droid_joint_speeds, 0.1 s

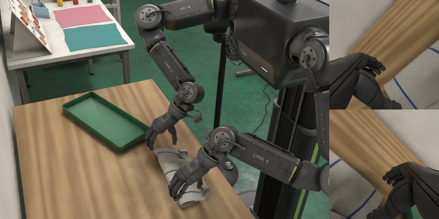R joints 83 19 -124 118 28 -79 122, 418 -30 48, 2 0 -100, 100 -4 2, 68, tips 12 -1 105, 18 80 105, 4 80 105, -10 80 102, -23 81 89. L joints 9 44 -38 126 11 -75 50, 426 180 48, 2 0 -100, -100 4 -2, 68, tips 13 1 104, 18 -80 105, 3 -80 105, -10 -80 103, -23 -81 90. Torso joints 783. Base. Camera 757 861 860, -30 -76 -58, -93 36 0

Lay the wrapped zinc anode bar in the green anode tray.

[-0.12, -0.12, -0.13, -0.21, -0.08, 0.07, 0.13, 0.16, 0.000, 0.000, 0.000, 0.000, 0.000, 0.000, 0.000, 0.000, 0.000, 0.000, 0.000, 0.000, 0.000, 0.000, 0.000, -0.08, -0.04, -0.06, -0.21, -0.11, 0.25, -0.02, 0.15, 0.000, 0.000, 0.000, 0.000, 0.000, 0.000, 0.000, 0.000, 0.000, 0.000, 0.000, 0.000, 0.000, 0.000, 0.000, 0.001, 0.000, 0.000, 0.00]
